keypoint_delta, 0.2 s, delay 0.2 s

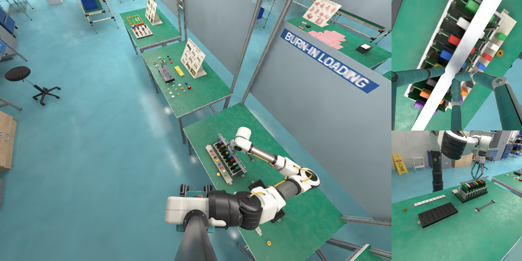R 265 1007 346, -5 100 -4, -89 -6 -46, 12, tips 0 -29 198, 4 1 200, -4 1 199. Base. Camera 1197, 0 88 47, 100 1 0

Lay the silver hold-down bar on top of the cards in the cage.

R501510498514502507487500493t500514496i478488488m523489489 B500500500
